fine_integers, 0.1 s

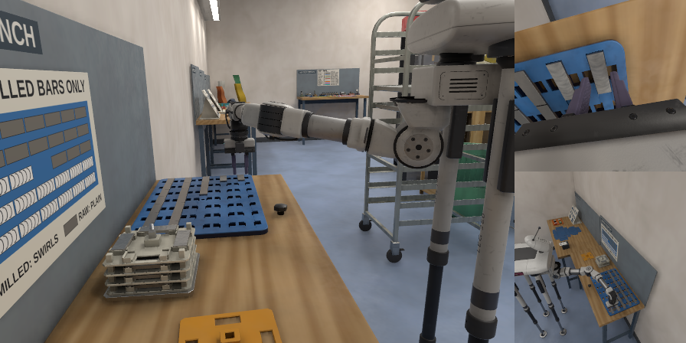R 763 -398 42, 0 0 -100, -97 -26 0, 32. Base. Camera 462 926 377, 17 -95 -24, -99 -17 -3
76280,-39806,4237,-24929,19076,61,3225,0,0,0

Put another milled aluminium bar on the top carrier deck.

76285,-39797,3987,-24925,19090,30,3225,-3,-4,-1
